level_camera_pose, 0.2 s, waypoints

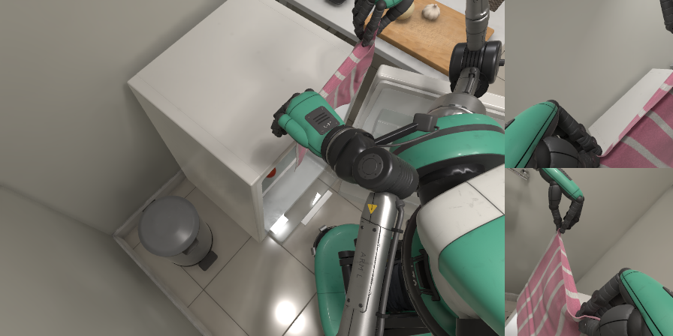R 202 493 487, -25 96 -11, -88 -28 -38, 0, tips 15 45 123, 23 53 127, 4 49 126, -12 47 122, -28 49 109. L 56 497 298, -22 91 34, 51 40 -76, 0, tips 14 -42 124, 22 -50 126, 5 -49 126, -13 -47 121, -28 -49 109. Camera 1637, -4 92 39, 100 5 0
R550623372475596489412472462000t500500500i500500500m500500500r500500500l500500500 L514624324478591534551540424000t500500500i500500500m500500500r500500500l500500500

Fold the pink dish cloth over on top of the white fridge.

R550623372475596489412473462000t507540474i495470484m501486492 L513624324478591534551541424000t508456471i496527485m500514492l500499500
